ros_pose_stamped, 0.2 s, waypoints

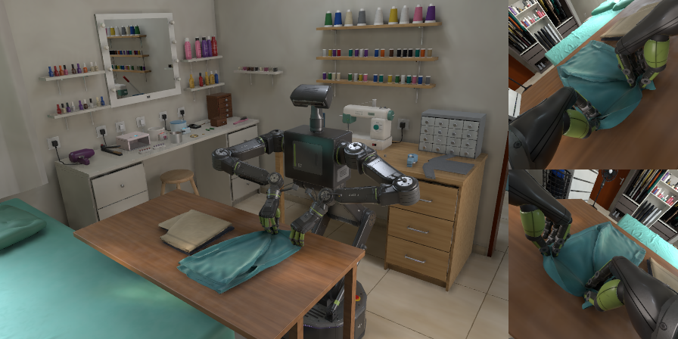R 381 28 804, 2 18 -98, 97 22 6, 3, tips 17 35 124, 22 50 126, 4 54 124, -13 46 121, -27 49 110. L 390 153 803, 0 -18 -98, -94 34 -6, 0, tips 15 -41 124, 23 -52 126, 4 -59 124, -13 -50 122, -27 -51 109. Base. Camera 1559 1021 1644, -69 -64 -34, -67 74 -5
right_pose: {position: {x: 0.3812, y: 0.0275, z: 0.8037}, orientation: {x: -0.620, y: -0.779, z: -0.079, w: 0.047}}
right_gripper: {position: 0.0028}
right_thumb: {thumb_x: 0.0167, thumb_y: 0.0346, thumb_z: 0.1242}
right_index: {index_x: 0.0223, index_y: 0.0504, index_z: 0.1257}
right_middle: {middle_x: 0.0036, middle_y: 0.0545, middle_z: 0.1242}
right_ring: {ring_x: -0.0127, ring_y: 0.0464, ring_z: 0.1212}
right_little: {little_x: -0.0273, little_y: 0.0492, little_z: 0.1095}
left_pose: {position: {x: 0.3896, y: 0.1527, z: 0.8033}, orientation: {x: 0.572, y: -0.815, z: 0.073, w: 0.053}}
left_gripper: {position: 0.0000}
left_thumb: {thumb_x: 0.0146, thumb_y: -0.0409, thumb_z: 0.1237}
left_index: {index_x: 0.0234, index_y: -0.0522, index_z: 0.1262}
left_middle: {middle_x: 0.0038, middle_y: -0.0591, middle_z: 0.1238}
left_ring: {ring_x: -0.0131, ring_y: -0.0500, ring_z: 0.1220}
left_little: {little_x: -0.0273, little_y: -0.0512, little_z: 0.1094}
base: {forward: 0.0000, left: 0.0000, turn_left: 0.000}

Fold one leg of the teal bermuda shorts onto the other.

right_pose: {position: {x: 0.3841, y: 0.0271, z: 0.8155}, orientation: {x: -0.620, y: -0.779, z: -0.082, w: 0.042}}
right_gripper: {position: 0.0000}
right_thumb: {thumb_x: 0.0187, thumb_y: 0.0644, thumb_z: 0.1112}
right_index: {index_x: 0.0187, index_y: 0.0316, index_z: 0.1171}
right_middle: {middle_x: 0.0041, middle_y: 0.0488, middle_z: 0.1214}
right_ring: {ring_x: -0.0117, ring_y: 0.0434, ring_z: 0.1202}
right_little: {little_x: -0.0271, little_y: 0.0497, little_z: 0.1095}
left_pose: {position: {x: 0.3932, y: 0.1531, z: 0.8150}, orientation: {x: 0.571, y: -0.816, z: 0.076, w: 0.049}}
left_thumb: {thumb_x: 0.0181, thumb_y: -0.0672, thumb_z: 0.1116}
left_index: {index_x: 0.0185, index_y: -0.0317, index_z: 0.1174}
left_middle: {middle_x: 0.0040, middle_y: -0.0558, middle_z: 0.1224}
left_ring: {ring_x: -0.0129, ring_y: -0.0491, ring_z: 0.1216}
left_little: {little_x: -0.0272, little_y: -0.0512, little_z: 0.1094}
base: {forward: 0.0001, left: 0.0000, turn_left: 0.000}
